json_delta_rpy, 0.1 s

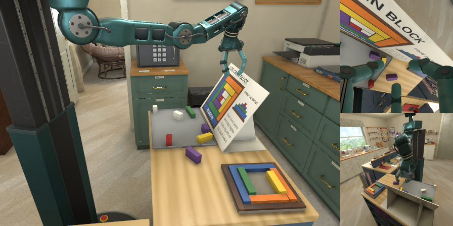R 560 351 284, 14 -30 -94, 37 -87 33, 48, tips 0 -32 153, 28 16 152, -27 16 153. Base. Camera 476 -660 589, -16 87 -46, 98 18 0

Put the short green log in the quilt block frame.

{"arm": {"position": {"x": -15.1, "y": 16.7, "z": -17.0}, "rotation": {"roll": 1.6, "pitch": 1.2, "yaw": 4.0}, "grip": 0.33}}
